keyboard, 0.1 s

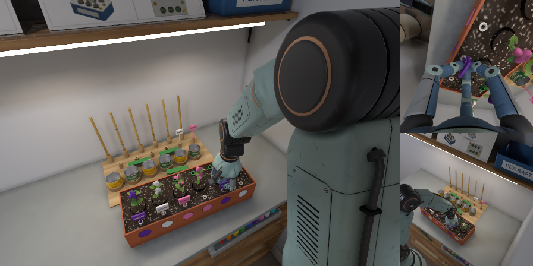R 86 576 424, -3 100 7, -39 -8 92, 3, tips 0 -14 146, 6 3 146, -6 3 146. Base. Camera 1574, 0 63 77, 100 0 0

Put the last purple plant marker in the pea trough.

> x3 thumb 0 -4 2 index 4 2 3 middle -4 2 3
